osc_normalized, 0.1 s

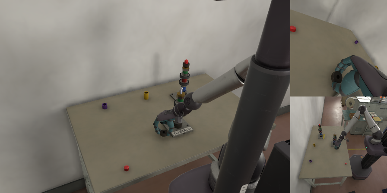R 514 7 803, 0 0 -100, 70 71 0, 30, tips 16 24 124, 24 69 125, 6 70 125, -9 40 60, -21 40 54. Camera -259 401 1605, 77 -29 -57, -35 -94 1

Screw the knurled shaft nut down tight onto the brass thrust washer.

[0.010, -0.022, 0.137, -0.006, -0.005, 0.050, 0.68, 0.000, 0.000, 0.000, 0.000, 0.000, 0.000, 0.000, 0.000, 0.000, 0.001, 0.006, -0.009, -0.002, 0.006, -0.007]
